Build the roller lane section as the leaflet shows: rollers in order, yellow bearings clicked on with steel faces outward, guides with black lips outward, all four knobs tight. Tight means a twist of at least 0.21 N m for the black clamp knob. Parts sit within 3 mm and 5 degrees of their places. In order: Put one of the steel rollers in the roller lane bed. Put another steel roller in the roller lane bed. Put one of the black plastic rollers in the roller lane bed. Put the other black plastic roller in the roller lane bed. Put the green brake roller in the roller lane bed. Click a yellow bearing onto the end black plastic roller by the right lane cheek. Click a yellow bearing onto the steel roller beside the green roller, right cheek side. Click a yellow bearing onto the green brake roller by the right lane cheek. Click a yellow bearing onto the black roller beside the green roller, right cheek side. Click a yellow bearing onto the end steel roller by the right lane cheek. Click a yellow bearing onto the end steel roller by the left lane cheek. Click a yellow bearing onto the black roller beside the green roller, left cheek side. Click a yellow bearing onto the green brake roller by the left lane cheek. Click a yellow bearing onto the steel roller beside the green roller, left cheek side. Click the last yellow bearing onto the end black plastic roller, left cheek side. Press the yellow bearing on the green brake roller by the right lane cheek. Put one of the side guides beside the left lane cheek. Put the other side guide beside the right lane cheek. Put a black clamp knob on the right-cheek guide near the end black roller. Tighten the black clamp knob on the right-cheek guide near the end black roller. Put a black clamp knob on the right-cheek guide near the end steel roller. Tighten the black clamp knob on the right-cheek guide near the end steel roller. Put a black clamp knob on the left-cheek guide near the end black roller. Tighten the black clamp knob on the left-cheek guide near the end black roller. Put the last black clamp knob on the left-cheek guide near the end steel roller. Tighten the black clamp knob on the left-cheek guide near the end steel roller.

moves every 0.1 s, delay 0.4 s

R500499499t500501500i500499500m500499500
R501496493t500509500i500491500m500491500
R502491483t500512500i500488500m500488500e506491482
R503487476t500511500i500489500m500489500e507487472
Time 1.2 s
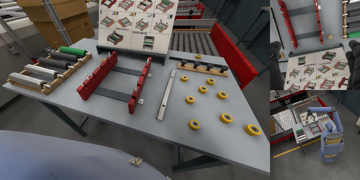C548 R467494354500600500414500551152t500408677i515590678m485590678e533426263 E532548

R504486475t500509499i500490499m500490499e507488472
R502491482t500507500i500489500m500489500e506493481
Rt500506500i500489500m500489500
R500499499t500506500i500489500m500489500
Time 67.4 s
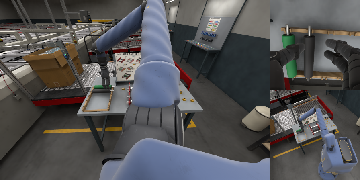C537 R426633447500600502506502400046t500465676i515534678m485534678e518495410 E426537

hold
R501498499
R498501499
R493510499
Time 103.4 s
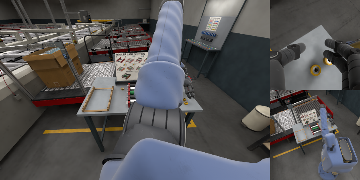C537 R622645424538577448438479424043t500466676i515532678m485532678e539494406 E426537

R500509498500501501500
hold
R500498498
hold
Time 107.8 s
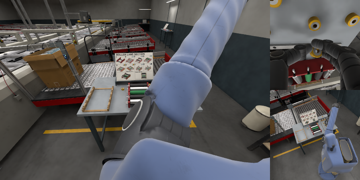C537 R573645442452586480510483402008t500483675i515501670m485527679e584484377 E426537

R463507524523494518500t500507497i500506502m500482494
R463510521522495516500t500506498i500505502
R468511512516497511500i500503501m500480493
R475509504510499506500t500511496i500499500m500479493
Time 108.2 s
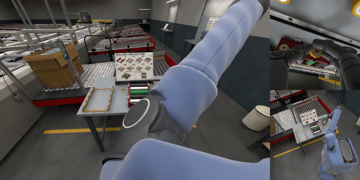C537 R559645452430572495524517404011t500482675i515504673m485527679e600497371 E426537

R486505499505500503500t500512495i500498499
Rt500511496i500499500m500482494
Rt500505498i500504501m500486495
Rt500503499i500506502m500487496
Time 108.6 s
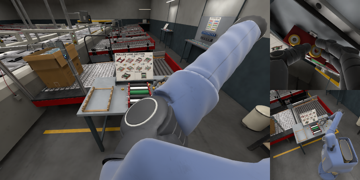C537 R545649459418556507524546415015t500480676i515510675m485525678e609514370 E426537

R498499500
Rt500506498
R497499500t500509497i500499500m500487496
hold
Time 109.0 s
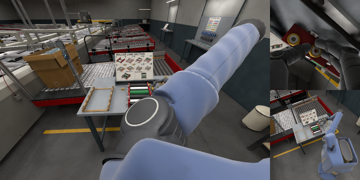C537 R543650459417555509523549416016t500479676i515510675m485525678e611517370 E426537

R498498499
hold
hold
hold
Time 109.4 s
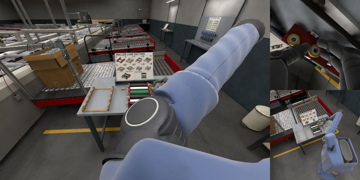C537 R543650459417555509523549416018t500478677i515513676m485524678e610517370 E426537

R499498499500500499500
R498496499500500498500
R498495499
R498497499
R497499499
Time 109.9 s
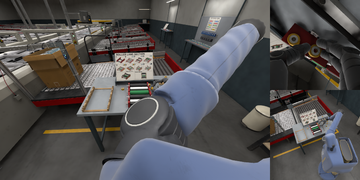C537 R543650459417555509523549416017t500478677i515512676m485524678e610517370 E426537

R494499499
R493498499
R493498499
R493499499
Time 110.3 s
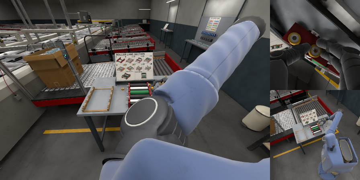C537 R542649459418556509524548416017t500478677i515512676m485524678e609514371 E426537

R493499499
R493498499
R495498499
hold
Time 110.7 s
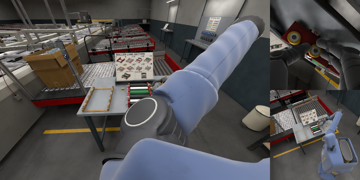C537 R540649459418556509524548416017t500478677i515512676m485524678e609514371 E426537

Rt500509497
Rt500512496i500498499m500485495
Ri500497499
Rt500505498i500499499m500493498
Rt500499500i500502501m500501500
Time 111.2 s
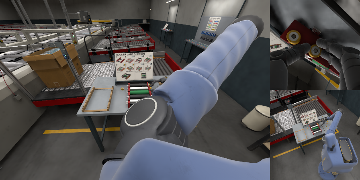C537 R538649459418556509524548416017t500478676i515511675m485524678e608514372 E426537

Rt500498500i500504501m500502500
Rt500496500i500505501m500503500
Rt500495500i500505500m500503500
Rt500492500i500512501m500506500
Rt500491501i500512502m500504500
Rt500492501i500511502m500501500
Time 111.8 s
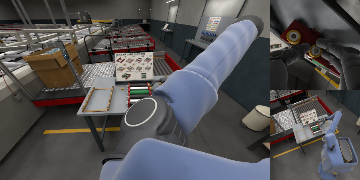C537 R538649459418556509524548416020t500477677i515513676m485526678e608514372 E426537

Rt500493501m500498500
Ri500504501
R505499500
R515498500500501500500
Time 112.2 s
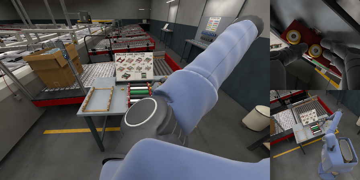C537 R538649459418556509524548416032t500472676i515522676m485531678e608514372 E426537

R517498504500506501500t500501500
R511497507500512503500t500503500
R503496509500515505500t500504500
R499495510500516505500
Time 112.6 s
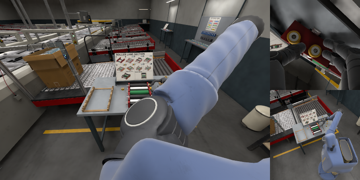C537 R540649459418556509524548416040t500466677i515529678m485529678e609514371 E426537

R494496508500513504500
R490497504500508502500
R486498501500504501500
R482498500
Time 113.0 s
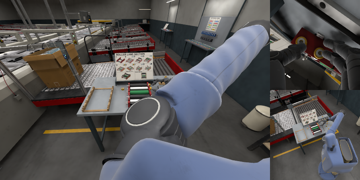C537 R544648463417551523506549413037t500469677i515529678m485529678e615517365 E426537

R482498500
hold
Rm500501502
R485498500
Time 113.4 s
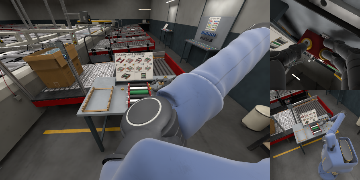C537 R542648465419549531496548413037t500469677i515529678m485529677e618519362 E426537

Rt500498500i500502500m500503503
R493498501t500497500i500503500m500505503
R505497502m500506503
R517486506507500496500m500506503e506500491
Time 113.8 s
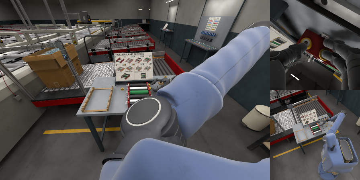C537 R541648465419550530497548413036t500469677i515529678m485528676e616518362 E426537

R528471512518497487500e497475491
R533466522524494481500m500500499e485462500
R529475532526491477500m500498499
R526486540527489475500m500498498
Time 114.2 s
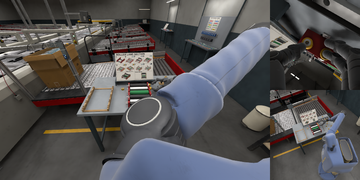C537 R544647466419549530497549413042t500467677i515531678m485532679e618519361 E426537

R524493543526488474500m500499499
R525497542525487473500
R524498540523487472500
R524497539522486471500e468496531
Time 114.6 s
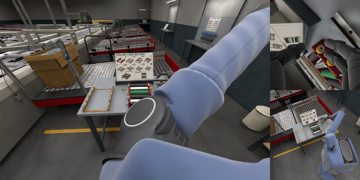C537 R557636478431559542524574437043t500467677i515532678m485533679e612504362 E426537

R524498539520486470500e470500529
R524499539519485469500e465502532
R525499541517485467500e460504535
R524500542515484467500e459509537
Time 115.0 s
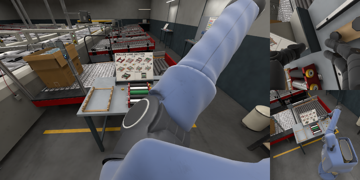C537 R569635496446567552564572473043t500467677i515532678m485532678e598497373 E426537

R525502542513484467500
R525509541511484467500
R524520539509484467500
R517527530507487473500
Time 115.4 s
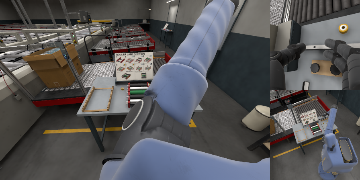C537 R580635514465572560592538507043t500467677i515532678m485532678e583494385 E426537

R508528517505492482500
R502518506503497491500
R500507500
hold
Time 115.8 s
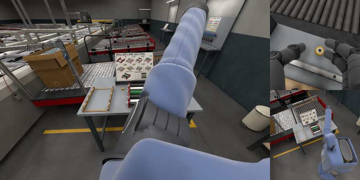C537 R591641531484575565594490534043t500467677i515532678m485532678e566501399 E426537

hold
hold
hold
R500499499
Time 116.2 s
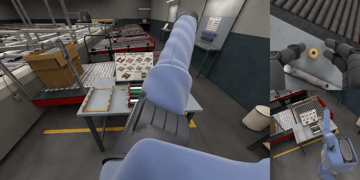C537 R592648534490574567590479538043t500467677i515532678m485532678e561509404 E426537

R501498498
R501498498
hold
hold
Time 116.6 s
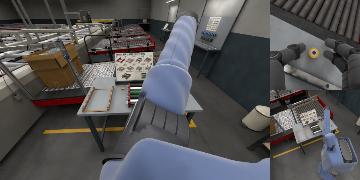C537 R592648534490574567590479537043t500467677i515532678m485532678e561509405 E426537

R501507501500500499500t500502500i500499500
R501515502t500501500m500499500
R501519502
R501515501
R499508499500500500500
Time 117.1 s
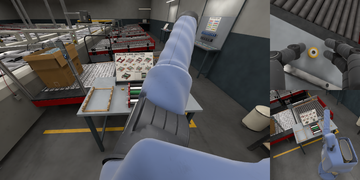C537 R593648534490574567590479537043t500467677i515532678m485532678e561509405 E426537

hold
Rt500504500i500495500m500495500
Rt500504500
Rt500504500i500495500m500495500
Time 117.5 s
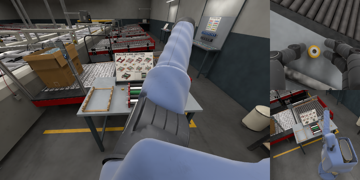C537 R593655535490574566590478537040t500469676i515531678m485532678e560515407 E426537

Rt500504500i500495500m500495500
Rt500504500i500495500m500495500
Rt500502499i500497499m500498499
Rt500512496i500491497m500491497
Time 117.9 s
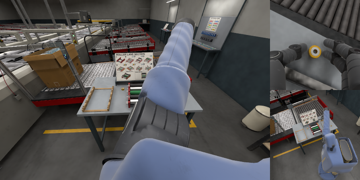C537 R593656535490574566590479537034t500471676i515528678m485528678e561516408 E426537

Rt500521492i500484494m500483494
R500499499t500525490i500482493m500480493
Rt500519493i500488496
Rt500516494i500495499m500479494
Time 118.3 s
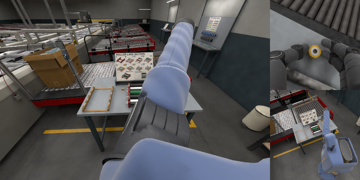C537 R593656535490574566590479537026t500475676i515523678m485524678e561516408 E426537

Rt500509497i500503502m500482495
Rt500503499i500508503m500486496
R500492499499501501500i500508503m500483495
R500481499498502504500t500505498i500505502e507499496
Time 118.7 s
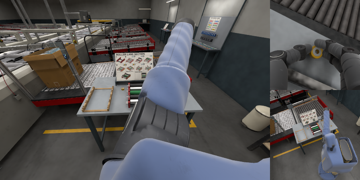C537 R593656535490574566590478537011t500482674i515506672m485527678e560516408 E426537

R496468490497505510500t500508497i500501501
R490459475494509517500t500511496i500498500m500484495
R483464460491511522500
R477478450488513526500t500514495i500496498m500482494
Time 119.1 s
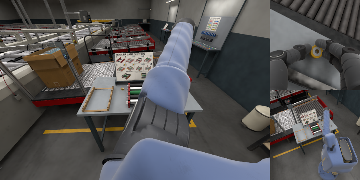C537 R593656535491574566590478537015t500481675i515510674m485527679e560515407 E426537

R473491444486514528500t500516494i500495498m500480493
R472498443484514528500t500519492i500494497m500477491e536492472
R472499442482515528500t500520491i500493497m500475490e538497472
R472499443480515527500t500521490i500494497m500473489e536501473
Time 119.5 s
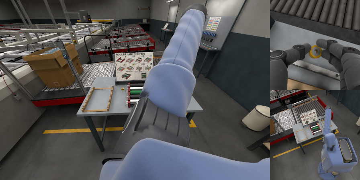C537 R590643528483576563596497529016t500479675i515512675m485525678e567501398 E426537

R472498443478515526500t500521491i500495498m500471489e534504475
R471499443476514525500t500519492i500498500e534507475
R471499443475514524500i500500501m500471490
R471500442474514522500t500516493i500502501m500475491
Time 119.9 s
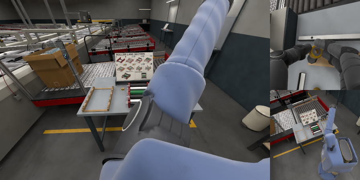C537 R577640502463578551590543500011t500482675i515505672m485526678e581492385 E426537

R471501442473513520500t500515494i500503501m500476492
R470502442473512519500t500512496i500504502m500477493
R471509445473511516500t500511496i500504502m500478493
R474519452475509514500t500511496m500476492
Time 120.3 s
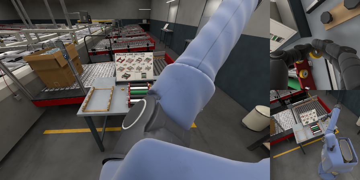C537 R567640481447576538569565469009t500482675i515501671m485527679e595490372 E426537

R475523464480507511500t500510496i500503501m500480493
R477520480487504506500t500509497
R483512493493501502500i500503501m500481494
R490504498t500509497m500479493
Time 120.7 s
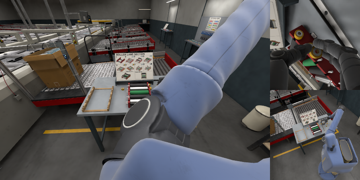C537 R554641454431569521538559429011t500482675i515505673m485527679e605493362 E426537

Rt500504498i500505502m500483494
R499498498500500500500t500501500i500507503m500487496
R500498499
R499498501500499500500t500506498i500502501m500488496
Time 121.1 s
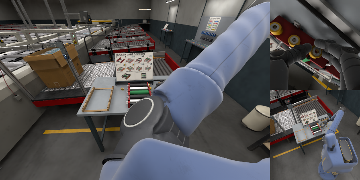C537 R545649444425565513526547416013t500481676i515508674m485526679e609501363 E426537

R497497503500497500500t500508497
R496497502500496499500m500489497
hold
R497498499
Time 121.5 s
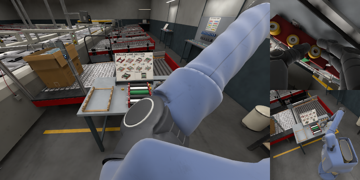C537 R544650444425565512526546415019t500477677i515514676m485524678e609501363 E426537

R495498499
R493499499
R492499499
R493499499
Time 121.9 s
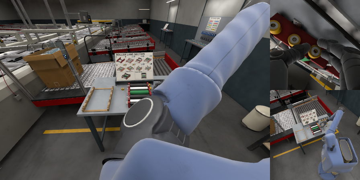C537 R544649444425565508530546416018t500478677i515514676m485524678e607501365 E426537

R493498499
R493498499
R494499499
Rm500487496
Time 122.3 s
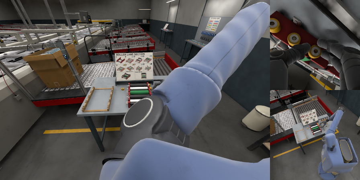C537 R541649444425565509530546416018t500478677i515514676m485524679e607500366 E426537

Rm500488496
hold
hold
R499498500
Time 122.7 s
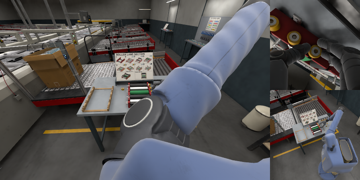C537 R539649444425565509530546417018t500478676i515514676m485524679e606500366 E426537

hold
R498497500m500487496
Rt500509497i500497499m500485495
Rt500511496i500496498m500483494
Rt500512496i500495498m500481494
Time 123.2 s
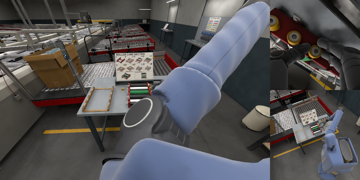C537 R539649444425565509530546417018t500479676i515514676m485525679e606500366 E426537

Rt500513495i500496498m500480493
Rt500510496m500484495
Rt500503499i500501500m500494498
Rt500499500i500503501m500501500
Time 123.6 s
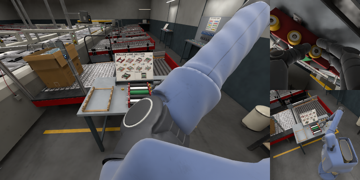C537 R539649444425565509530546417016t500480676i515511675m485525679e606500366 E426537

Rt500497500i500505501m500502500
Rt500496500i500506501m500502500
Rt500495500i500506501m500503500
Rt500492500i500513502m500506499
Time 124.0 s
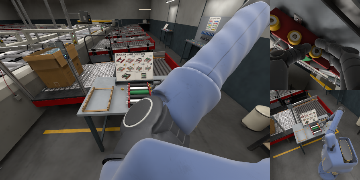C537 R539649444425565509530546417015t500480676i515509674m485526679e606500366 E426537

Rt500492500i500512502m500504499
Rt500492501i500511502m500500499
Rt500494501m500497499
R500499500t500495501
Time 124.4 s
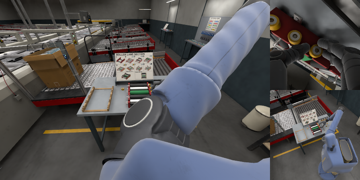C537 R539649444425565509530546417024t500476676i515516675m485529679e606500366 E426537

R509499500t500495501i500502501m500498500
R517498501500502501500
R515497505500508503500t500501500
R508496508500514504500t500503500
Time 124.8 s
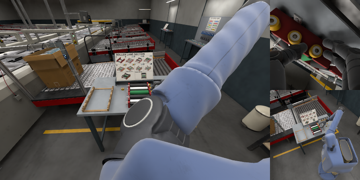C537 R539649444425565509530546416036t500470676i515527678m485531678e606500366 E426537

R502495509500516505500
R498495508500515505500
R492496506500511503500
R488498503500507501500
